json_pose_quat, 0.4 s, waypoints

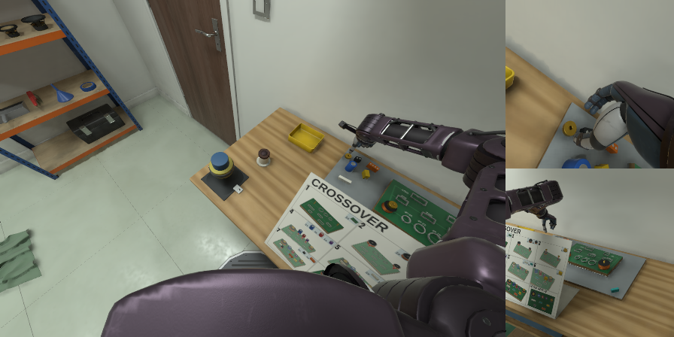R 555 -410 79, 0 0 -100, 67 -75 -1, 39, tips 12 14 104, 20 66 105, 6 65 105, -8 33 55, -18 33 50. Base. Camera 122 -3 604, 54 0 -84, 0 -100 0
{"arm": {"position": [0.555, -0.410, 0.079], "rotation": [0.003, -0.934, -0.357, 0.001], "gripper": 0.039, "thumb": [0.012, 0.014, 0.104], "index": [0.020, 0.066, 0.105], "middle": [0.006, 0.065, 0.105], "ring": [-0.008, 0.033, 0.055], "little": [-0.018, 0.033, 0.050]}, "base": [0.000, 0.000, 0.000]}

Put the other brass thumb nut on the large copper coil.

{"arm": {"position": [0.554, -0.410, 0.026], "rotation": [0.000, -0.934, -0.358, -0.001], "middle": [0.006, 0.064, 0.105]}}
